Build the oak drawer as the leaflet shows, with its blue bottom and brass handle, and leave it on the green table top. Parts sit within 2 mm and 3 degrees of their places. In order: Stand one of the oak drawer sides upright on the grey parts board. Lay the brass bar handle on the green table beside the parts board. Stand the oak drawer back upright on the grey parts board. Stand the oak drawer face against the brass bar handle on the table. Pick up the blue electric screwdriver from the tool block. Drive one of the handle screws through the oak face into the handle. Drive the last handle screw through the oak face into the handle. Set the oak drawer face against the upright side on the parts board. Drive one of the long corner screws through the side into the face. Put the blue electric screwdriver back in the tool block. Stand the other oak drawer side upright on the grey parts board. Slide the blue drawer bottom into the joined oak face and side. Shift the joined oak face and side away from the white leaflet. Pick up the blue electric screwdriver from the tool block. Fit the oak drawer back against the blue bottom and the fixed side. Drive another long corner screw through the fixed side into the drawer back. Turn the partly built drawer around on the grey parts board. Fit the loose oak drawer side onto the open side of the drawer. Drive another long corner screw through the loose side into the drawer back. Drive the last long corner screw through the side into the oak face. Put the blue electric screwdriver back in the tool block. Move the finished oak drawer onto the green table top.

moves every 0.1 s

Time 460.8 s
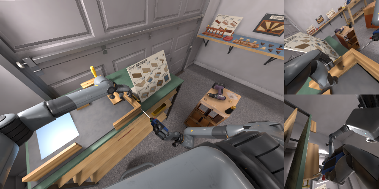C548 R521649318435492576441442444036t517520623i526571625m506575625r486568621e606589284 L467636364507600500422506438030t517477623i526429624m506431624r485430621e396572279

Rm499482494r498500500 L498519497i500503500
Rm499482494r498500500 L498521496m500489504
Rm499482494r498500500 L498523496e503503501
Rm499482494r498500500 L497525495
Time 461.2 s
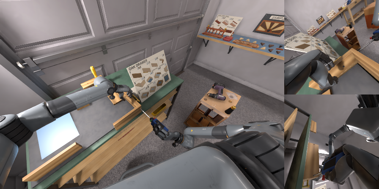C548 R521649318435492576441442444036t517520623i526571625m506575625r486568621e606589284 L468636364508600501422507438030t517477623i526429624m506431624r485430621e396572279

Rm499482494r498500500 L497526495
Rm499482494r498500500 L498527495
R497500506m499482494r498500500 Li500504500
Rm499482494r498500500 Li500504501m500489505
Rm499482494r498500500
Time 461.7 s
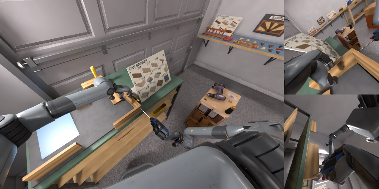C548 R521649318435492576441442444036t517520623i526571625m506575625r486568621e606589284 L467636365509600502422508438030t517477623i526429625m506431624r485430621e396572279

Rm499482494r498500500 Lm500488505
R496500507m499482494r498500500 Li500504500
Rm499482494r498500500
Rm499482494r498500500 Li500505500m500488504
R496500508m499482494r498500500
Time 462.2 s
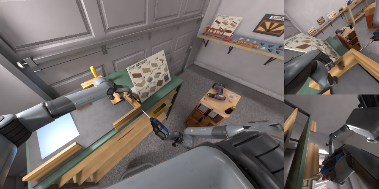C548 R520649318436492576441442444036t517520623i526571625m506575625r486568621e606589285 L467636365509600502422508438030t517477623i526429625m506431625r485430621e396572279

Rm499482494r498500501 Li500505499
Rm499482494r498500501
Rm499482494r498500500 Lm500487504
R495500508m499482494r498500500 L498527495
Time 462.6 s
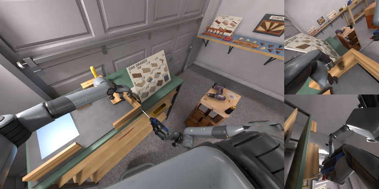C548 R520649318435492576441442444036t517520623i526571625m506575625r486568622e606589285 L467636365509600502422508438030t517477623i526430625m506431624r485430621e395572279

Rm499482494r498500500
Rm499482494r498500500
Rm499482494r498499500
Rm499482494r498499500 Li499506499m500486504
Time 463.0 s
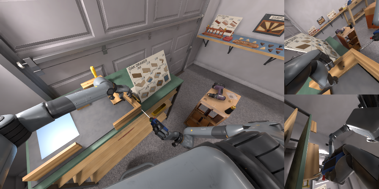C548 R520649318435492576441442444036t516520623i526571625m506575625r486568622e606589285 L467636365509600502422508438030t517477623i526429625m506431624r485430621e395572279

Rm499482494r498500500
Rm499482494r498500500 L496528495
Rm499482494r498500500 L495529494
Rm499482494r498500500
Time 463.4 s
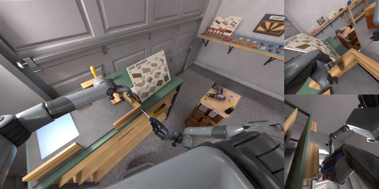C548 R520649318435492576441442444036t516520623i526571625m506575625r486568622e606589285 L467636364509600502422508438031t517477623i526429625m506430624r485430621e395572279

Rm499482494r498500500
Rm499482494r498500500 Li499508499
R496500508m499482494r498499500
Rm499482494r498499500 Li499509500m500487505
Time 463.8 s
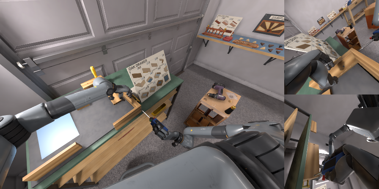C548 R520649319435492576441442444036t516520623i526571625m506575625r486568622e606589285 L467636364509600502422509438031t517477623i526428625m506429624r485430621e395572278

Rm499482494r498499500 Li499509499
R495500508m499482494r498500500
Rm499482494r498500500 Li499510498
R495500508499500501500m499482494r498500500
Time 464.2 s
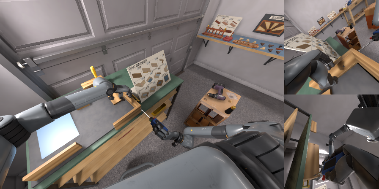C548 R520649319435492576441442444036t516520623i526571625m506575625r486568622e606589285 L467636364510600503422509438031t517477623i526428625m506429625r485430621e395572279

Rm499482494r498500500
Rm499482494r498500500 Li499510498
Rm499482494r498500500
Rm499482494r498499500 Li499511498
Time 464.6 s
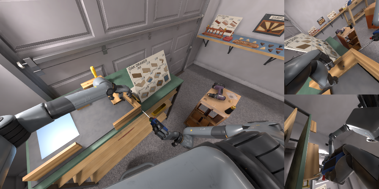C548 R520649319435492576441442444036t516520623i526571625m506575625r486568622e605589285 L467636364509600503422509438031t517477623i526429625m506430625r485430621e395572278

Rm499482494r498499500
Rm499482494r498499500
Rm499482494r498500500 Li499511498
Rt507544482m499482494r498500500
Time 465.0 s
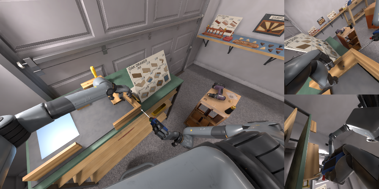C548 R520649319435492576441442444036t516520623i526571625m506575625r486568622e605589285 L467636364509600503422509438031t517477623i526429625m506430625r485430621e395572278

Rm499482494r498500500
Rm499482494r498500500 Li499512498
R496499509m499482494r498500500
Rm499482494r498499500
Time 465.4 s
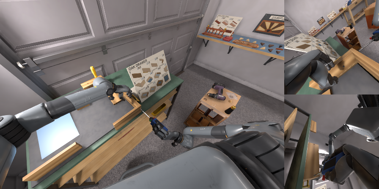C548 R520649319435492576441442444036t516520623i526571625m506575625r486568622e605589285 L467636364509600503422509438031t517477623i526429625m506430625r485430621e395572278

R495500508m499482494r498499500
Rm499482494r498499500
R495500508m499482494r498500500 Li499513497
Rm499482494r498500500
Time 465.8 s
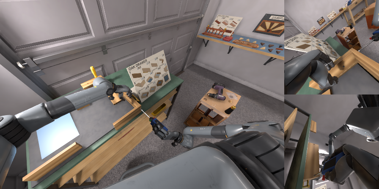C548 R520649319435492576442442444036t516520623i526571625m506575625r486568622e605589285 L467636364509600502422509438031t517477623i526429625m506430625r485430621e395572278

Rt508544482m499482494r498500500
Rm499482494r498500500 Li499507498
Rm499482494r498500500 Li501493502m500502499
Rm499482494r498500500 Li501490502m500510496
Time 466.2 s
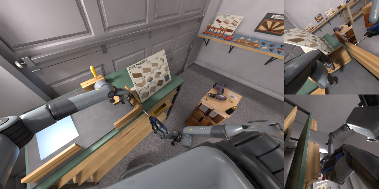C549 R520649319436492576441441444036t517520623i526571625m506575625r486568621e606589282 L467643361507600497422503438032t517477624i525439623m506418629r485429621e397573276

Rm499482494r498500500 Li501491502m500511496
Rt506544482m499482494r498500500
R502500497m499483494r498500500 Lm500503499
R504500496m499483494r498500500
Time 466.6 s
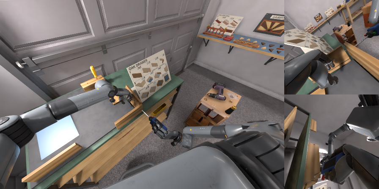C549 R520649319436492576441441444036t518520623i526571625m506575625r486568621e606589283 L466643361506600497422503438031t517477623i526430625m506429625r485429621e397573277

R504500496m499483494r498500500
Rm499483494r498500500
R500500499m499482494r498500500
Rm499482494r498500500
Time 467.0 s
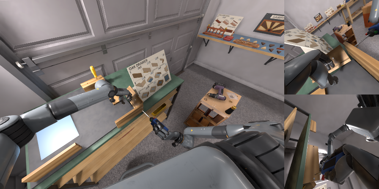C549 R521649318435492576442441444036t518520623i526571625m506575625r486568621e606588283 L466643361506600497422503438030t517477623i526430625m506429625r485429621e397573277

Rm499483494r498500500
Rm499483494r498500500
R500499499m499483494r498500500
R500499498m499483494r498500500
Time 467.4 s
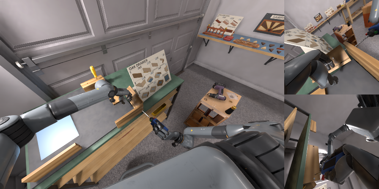C549 R521649317435492576442441444036t518520623i526571625m506575625r486568621e606588283 L466643361506600497422503438030t517477623i526430625m506429625r485429621e397573277

Rm499483494r498500500
Rm499483494r498500500
R500500500m499483494r498500500
Rt505544482m499483494r498500500
Rm499483494r498500500
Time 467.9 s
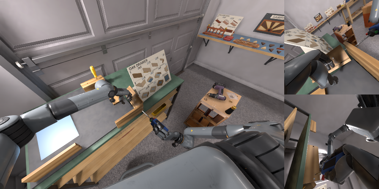C549 R521649317435492576442441444036t518520623i526571625m506575625r486568621e606588283 L466643361506600497422503438030t517477623i526430625m506429625r485429621e397573277

Rm499483494r498500500
Rm499482494r498500500
Rm499482494r498500500
Rm499482494r498500500
R501500499m499482494r498500500 L500498500t500504500i500496500m500497500r500496500
R503500497m499482494r498499500 L500495499
R505499494m499482494r498499500 L500489499m500497500
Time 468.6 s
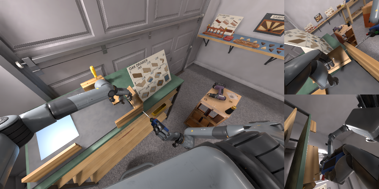C549 R522649316435492576442441444036t518520623i526571625m506575625r486568621e607588282 L466642361506600497422503438036t517480624i526427625m506427625r485426621e397573277

R507499491m499482494r498500500 L500483498
R509499489t505544483m499482494r498500500 L503478497499500501500
R509499489m499482494r498500500 L510477496498500503500
R508499491m499482494r498500500 L518479495496500505500
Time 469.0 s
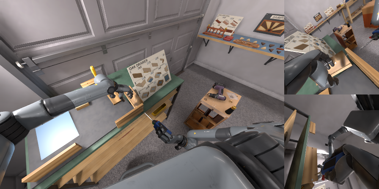C549 R525649313435492576441441444036t517520623i526571625m506575625r486568621e608587281 L468634360504600495422500438038t517480623i526426625m506426625r485426621e396569278

R505500495m499482494r498500500 L526484494494500506500
R502500497m499482494r498500500 L531488494494501508500
Rm499482494r498499500 L532495496494502510500e529487523
Rm499482494r498499500 L533500499495503511500e535487524
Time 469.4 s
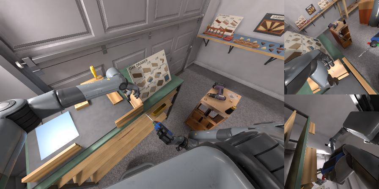C549 R526649311435492576442441444036t517520623i526571625m506575625r486568621e609586280 L482629358491599486422484440038t517481623i526426625m506426625r485426621e405564286

Rm499482494r498500500 L532504502496505512500
Rm499482494r498500500 L529507503496506512500
Rm499482494r498500500 L525509504497505511500
Rm499482494r498500500 L520508504499504509500
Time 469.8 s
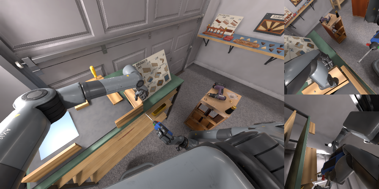C549 R526649311435492576442441444036t517520623i526571625m506575625r486568621e608586280 L491631359475595482421469447038t517481623i526426625m506426625r485426621e422561294

R500499500t505544482m499482494r498500500 L514505503500503507500
Rm499482494r498499500 L508503501500502504500
Rm499482494r498499500
Rm499482494r498499500
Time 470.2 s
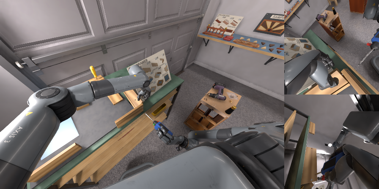C549 R526649311435492576442441444036t517520623i526571625m506575625r486568622e608586280 L495633360468593482422463450038t517481623i526426625m506426625r485426621e430561296

Rm499482494r498500500 L499500500500500500500
Rm499482494r498500500
Rm499482494r498500500
Rm499482494r498499500
Rm499482494r498499500
Rm499482494r498499500
Rm499482494r498500500
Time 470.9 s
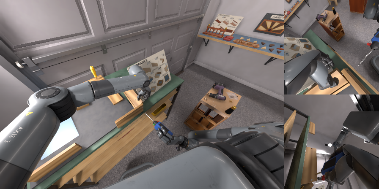C549 R526649311435492576442441444036t517520623i526571625m506575625r486568622e609586280 L495633360468593482422463450038t517481623i526426625m506426625r485426621e430561296

Rm499482494r498500500
Rm499482494r498500500 L500501500
Rm499482494r498499500 L499503499
Rm499482494r498499500 L499507499500500501500
Rm499482494r498499500 L498511499499501501500
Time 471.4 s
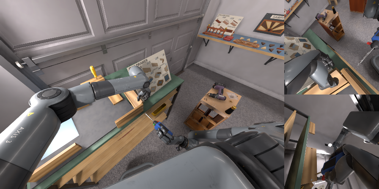C549 R526649311435492576442441444036t517520623i526571625m506575625r486568622e609586280 L495635360467593482422462450038t517481623i526426625m506426625r485426621e430562296

Rm499482494r498500500 L497513498499501501500
Rm499482494r498500500 L496513498
Rm499482494r498500500 L496512498500500501500
Rm499482494r498499500 L496510498
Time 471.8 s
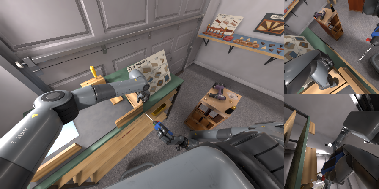C549 R526649311435492576442441444036t517520623i526571625m506575625r486568622e608586280 L494640359466592481422461451039t517481623i526425625m506425625r485426621e431565296

Rm499482494r498499500 L496510498
Rt505544483m499482494r498499500 L496507498
Rm499482494r498500500 L497504498r500501500
Rm499482494r498500500
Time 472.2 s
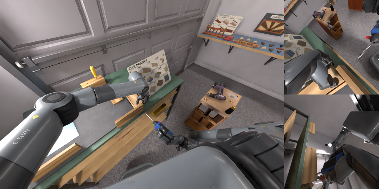C549 R526649311435492576442441444036t517520623i526571625m506575625r486568622e609586280 L493643359466592481422461451038t517481623i526426625m506426625r485424621e431566295

Rm499482494r498500500 Lr500502500
Rm499482494r498499500
Rm499482494r498499500 Lr500503500
Rm499482494r498499500 Lt500496500i500505500m500505500r500501500
Rm499482494r498500500 Lt500490500i499510500m500510500
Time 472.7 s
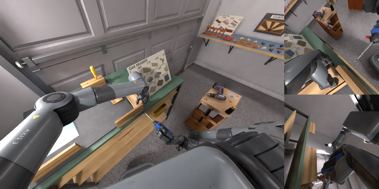C549 R526649311435492576442441444036t517520623i526571625m506575625r486568622e609586280 L493643359466592481422461451034t517479623i526428625m506428625r485425621e431566295

Rm499482494r498500500 Lt500492499i500504499m500502499r500502499
Rm499482494r498500500 Lt502479494i499511497m500505498r500504499
Rm499482494r498499500 Lt504467485i499518493m500508496r500506499
Rm499482494r498499500 Lt505464481i498522491m500511495r500506499
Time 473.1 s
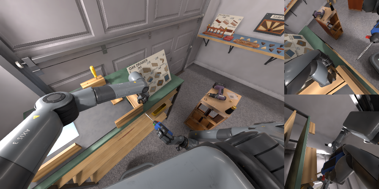C549 R526649311435492576442441444036t517520623i526571625m506575625r486568622e609586280 L493643359465592481422461451014t518463620i525434624m506432624r485429620e431566295

Rm499482494r498499500 Lt504470484i498522491m500510496r500506499
Rm499482494r498500500 L500499500t505468483i498526490m500515495r500506499
Rm499482494r498500500
Rm499482494r498500500 Lt504469484m500514496
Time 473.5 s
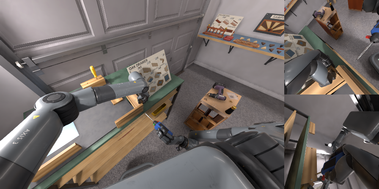C549 R526649311435492576442441444036t517520623i526571625m506575625r486568622e608586280 L493643359465592481422461451012t518464621i525435624m506434623r485432620e431566295

Rm499482494r498499500 Lt504471486i498522492m500511497
Rm499482494r498499500 Lt503476489i499518494m500509497r500503500
Rm499482494r498499500 Lt502480492i499515495m500508497r500502500
Rm499482494r498500500 Lt501485495i499512496m500506498r500501500
Rm499482494r498500500 Lt501488496i499510497m500505498
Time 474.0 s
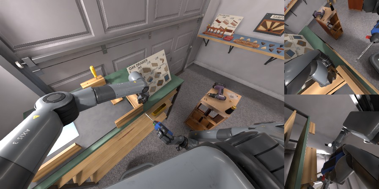C549 R526649311435492576442441444036t517520623i526571625m506575625r486568622e608586280 L493643359465592481422461451014t518465621i525435624m506434624r486432621e431566295

Rm499482494r498500500 Lt501490497m500504499
Rm499482494r498499500 Li499509498
Rm499482494r498499500 Lt501487496i499510497
Rm499482494r498499500 Lt501485495i499511497m500505499
Rm499482494r498499500 L499499499m500505498
Rm499482494r498500500 L499498499501500499500t501485495i499513496m500507498
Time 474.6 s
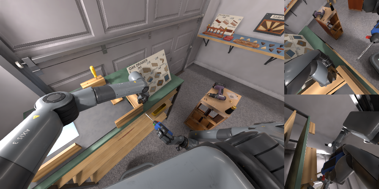C549 R526649311435492576442441444036t517520623i526571625m506575625r486568622e608586280 L493643359465592481422461451014t518465622i525435624m506434624r486432621e430566295

Rm499482494r498500500 L499497499501499497500
Rm499482494r498500500 L498497499501498496500
Rm499482494r498499500 L498496499502499496500t501487496i499511497m500505499
Rm499482494r498499500 L498496499502499496500t501488496i499510497
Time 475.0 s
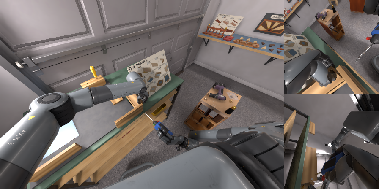C549 R526649311435492576442441444036t517520623i526571625m506575625r486568622e609586280 L492642358469593482422464449014t518466622i525436624m506435624r486432621e427566294

Rm499482494r498499500 L499496499502498495500t501489497i499509498
Rm499482494r498499500 L499496499502498495500t501491497i499508497m500504498r500499500e488498497
Rm499482494r498499500 L498496499503498495500t501492498i500507498m500503499
Rm499482494r498500499 L498496499503498494500t501494498i500505498m500502499r500501500
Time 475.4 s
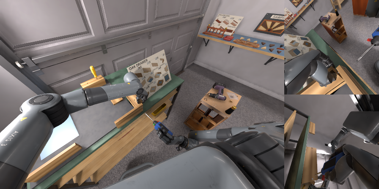C549 R526649311435492576442441444036t517520623i526571625m506575625r486568622e609586280 L492641358477596485421472445014t518467622i525436624m506435625r485431621e422566293

Rm499482494r498500499 L498496498502498494500r500501500
Rm499482494r498500500 L498496498502498495500t501488496i499508498m500504499
Rm499482494r498499500 L498497497503498495500t502477491i499514495m500507497r500503499
Rm499482494r498499500 L498497496502498495500t504468485i498520493m500510496r500504499
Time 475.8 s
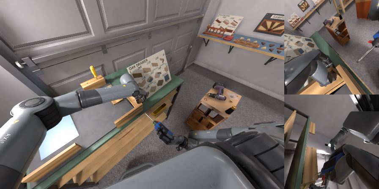C549 R526649311435492576442441444036t517520623i526571625m506575625r486568621e609586280 L491640358485598488421481442014t517466622i525436624m506435625r486432621e416567291

Rm499482494r498499500 L497497496502498495500t504470486
Rm499482494r498499500 L497497497502499495500m500511496
Rm499482494r498499500 L497498496502499495500t504472487m500510497
Rm499482494r498499500 L497498496502498495500t504474489i499518494m500509497
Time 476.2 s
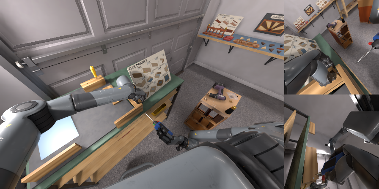C549 R526649311435492576442441444036t517520623i526571625m506575625r486568621e609586280 L491640356492599491421488440012t517465622i525437624m506436624r486433620e411569288

Rm499482494r498499500 L497498496502498495500t504477490i499516494m500508497r500502500
Rm499482494r498500500 L497498496502498495500t503479491i499514495m500507497
Rm499482494r498500500 L497499496502498495500t503482493i499512496m500506498r500501500
Rm499482494r498500500 L497498495502498495500t504474489i499516494m500508497r500503500
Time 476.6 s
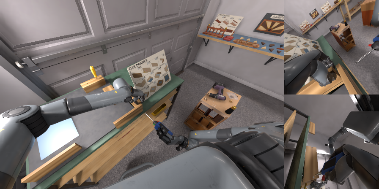C549 R526649311435492576442441444036t517520623i526571625m506575625r486568621e609586280 L490639355499600494422496437013t517466622i525437625m506436624r486433621e406571285

Rm499482494r498499500 L497499495502498496500t507461478i498524489m500513495r500505499
Rm499482494r498499500 L498499496502498496500t507459475i498526488m500514494r500506499
Rm499482494r498499500 L498500497501499496500t508458475i498527488m500515494
Rm499482494r498499500 L498500498501499497500r500506498
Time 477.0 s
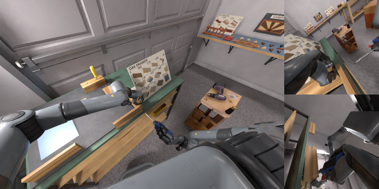C549 R526649311435492576442441444036t517520623i526571625m506575625r486568622e609586280 L489639354506600497423502436012t516465622i525437624m506436624r486434621e403573282

Rm499482494r498499500
Rm499482494r498499500
Rm499482494r498500500
Rm499482494r498500500
Rm499482494r498500500
Rm499482494r498499500
Rm499482494r498499500
Rm499482494r498499500
Rm499482494r498499500
Rm499482494r498499500 Lt509457474r500505499
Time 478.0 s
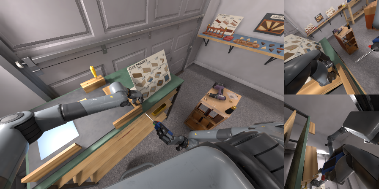C549 R526649311435492576442441444036t517520623i526571625m506575625r486568622e609586280 L489640353507600497424503435012t516465622i525438624m506437624r486435621e402574281

Rm499482494r498499500 L499499499501498499500
Rm499482494r498500500 L499499499503498498500
Rm499482494r498500500 L499499498504498497500
Rm499482494r498499500 L499499498503498497500
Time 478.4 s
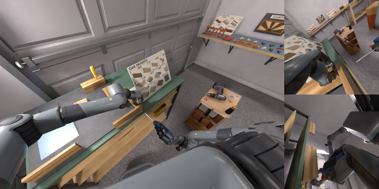C549 R526649311435492576442441444036t517520623i526571625m506575625r486568622e609586280 L488640353509600501425507434012t517465622i525438624m506437624r486435621e401576279

Rm499482494r498499500 L499499498503497497500
Rm499482494r498499500 L499499498504497497500
Rm499482494r498499500 L498499498504498497500
Rm499482494r498499500 L498499499503498498500e496504494
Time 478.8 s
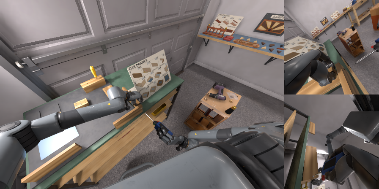C549 R526649311435492576442441444036t517520623i526571625m506575625r486568622e609586280 L488640353513599507428514432012t517466622i525438624m506437624r486434621e399579276

Rm499482494r498499500 L499499499502498499500
Rm499482494r498500499
Rm499482494r498500499
Rm499482494r498499500
Rm499482494r498499500
Rm499482494r498499500
Rm499482494r498499500 Lt510457473
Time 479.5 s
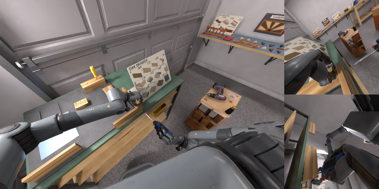C549 R526649311435492576442441444036t517520623i526571625m506575625r486568621e609586280 L488640353514599508429516432012t517466622i525438624m506437624r486434621e398580275

Rm499482494r498499500
Rm499482494r498499500
Rm499482494r498499500
Rm499482494r498500500 L500500500
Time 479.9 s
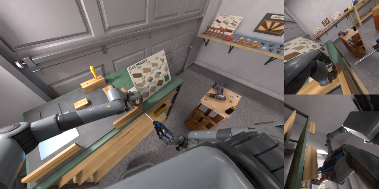C549 R526649311435492576442441444036t517520623i526571625m506575625r486568621e609586280 L488640353514599508429516432012t517465622i525438624m506437624r486435621e398580275

Rm499482494r498500500 L500502500
Rm499482494r498499500 L500503500
Rm499482494r498499500 L499504499
Rm499482494r498499500 L499503499
